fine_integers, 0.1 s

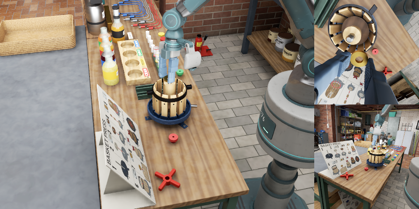R 552 -125 259, 7 18 -98, -55 83 11, 38. Camera 700 940 1034, -7 -76 -65, -100 9 -1
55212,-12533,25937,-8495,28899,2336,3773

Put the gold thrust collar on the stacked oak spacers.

54438,-16717,25861,-8164,29010,2272,2414
